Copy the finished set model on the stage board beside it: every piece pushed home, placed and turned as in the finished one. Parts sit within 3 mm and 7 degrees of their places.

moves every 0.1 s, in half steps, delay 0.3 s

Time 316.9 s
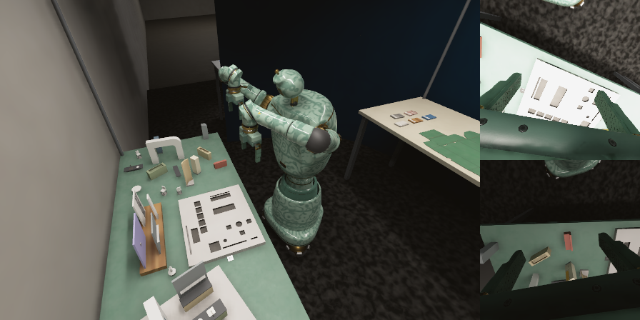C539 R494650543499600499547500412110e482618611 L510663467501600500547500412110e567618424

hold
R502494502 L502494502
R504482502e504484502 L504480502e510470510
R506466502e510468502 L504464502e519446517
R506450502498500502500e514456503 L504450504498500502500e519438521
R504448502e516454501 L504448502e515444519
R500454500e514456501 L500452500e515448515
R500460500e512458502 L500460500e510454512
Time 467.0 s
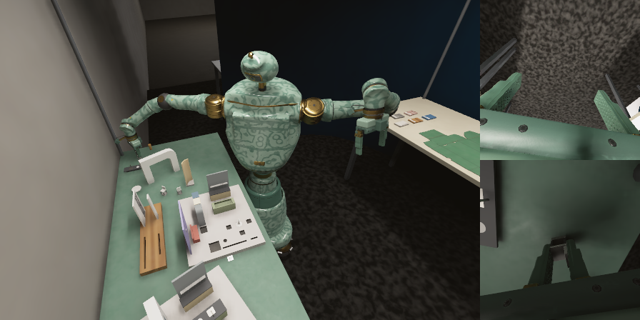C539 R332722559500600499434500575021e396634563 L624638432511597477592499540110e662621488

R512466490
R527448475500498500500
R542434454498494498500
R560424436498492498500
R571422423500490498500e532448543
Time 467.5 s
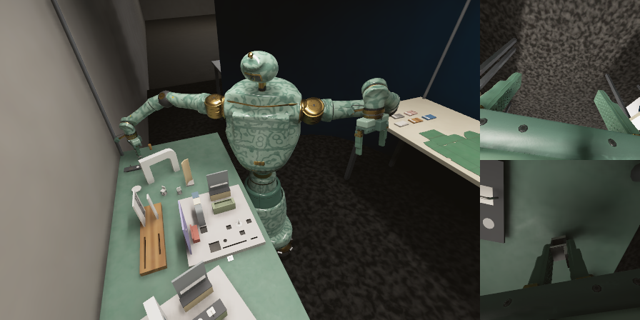C539 R335716556499600500433500574021e399629568 L623638432511597477592499540110e662621488

R577420417500488498500
R579422419500486498500
R581424419500484498500
R581426417500484498500
R581430417498482496500e506480500
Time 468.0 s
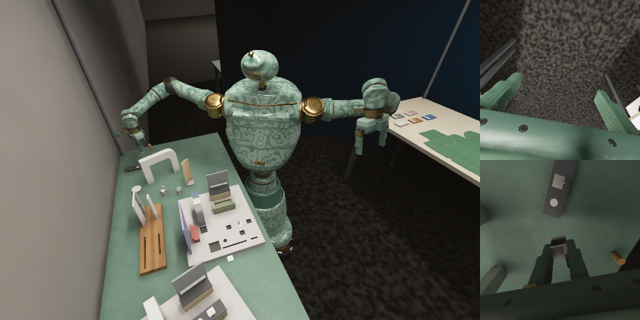C539 R352695537499600500426499567021e407614578 L624638432511597477592499540110e662621489

R583436415498480496500e498488490
R587452413500480496500e487496480
R593470408500478498500e477506469
R596488402500474498500e466516457
R596502402500472498500e458528444
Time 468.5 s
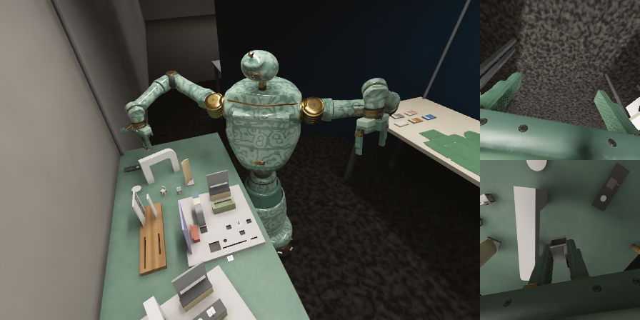C539 R374677514499600499416499554021e408608577 L624638432511597477592499540110e662621489

R596510404500472496500
R598512404498472496500
R596512406498474498500
R596512406500472500500
R598512404500472498500
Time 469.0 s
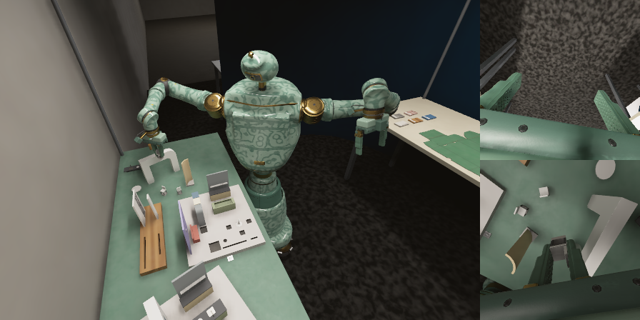C539 R399677488499600499405500531021e397616561 L624638432511597477592499540110e662621488

R596512404498474498500e489602362
R596512406498474500500e508582356
R599510408500474500500
R601510408500474500500
R597512408498476500500e543516372
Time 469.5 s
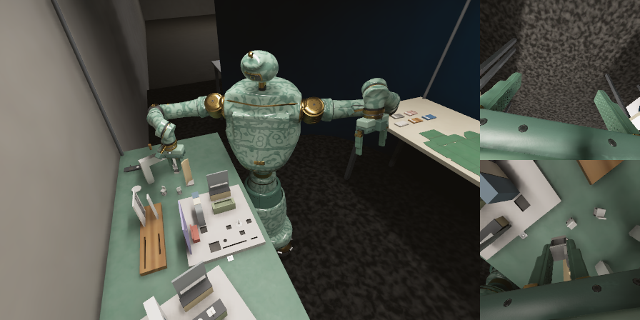C539 R424680463500600499400500507021e391640526 L623638432511597477592499540110e662621489

R597516408498478500500e550500382
R595522410498478498500e558500392
R593534414498480498500e566508403
R591548416498484498500e571512413
R589562419498486498500
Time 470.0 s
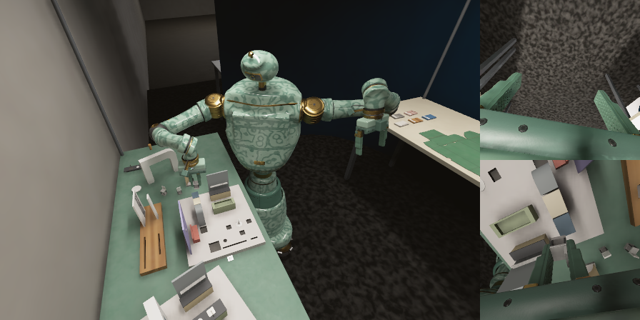C539 R450684438499600500401499485021e404645491 L624638432511597477592499540110e662621488

R585570423498488498500
R576576433496490498500e576526447
R564578442496492498500
R543568460
R523558481498498498500
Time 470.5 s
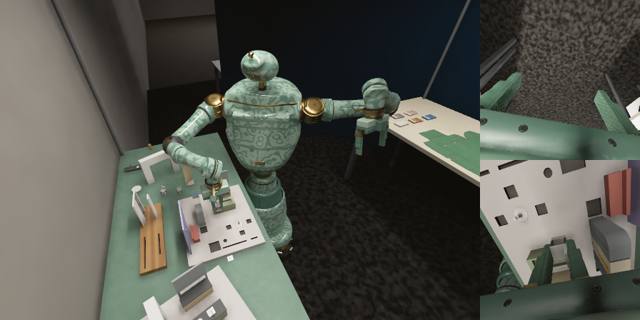C539 R475702415499600500404499472021e425650470 L624638432511597477592499540110e662621488

R506542494
R500528500
hold
R498504500
hold
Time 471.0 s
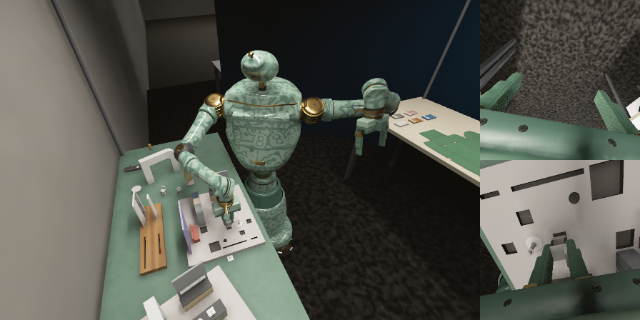C539 R480714411500600499405500470021e434656467 L624638432511597477592499540110e662621488

hold
R500504502502502502500
R500510504
R500512502
R498512500
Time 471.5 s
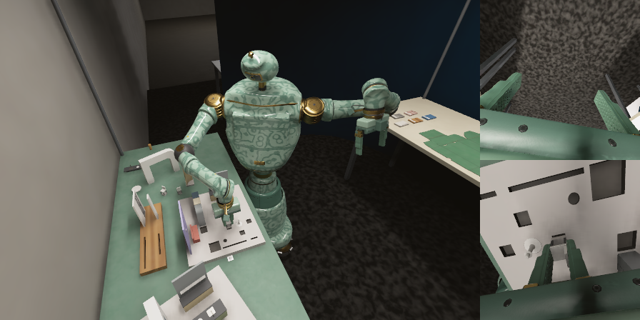C539 R480715411500600500404500471021e434657467 L624638432511597477592499540110e662621488

R498512500
R500512502
R500514502
R500512500502500500500
hold
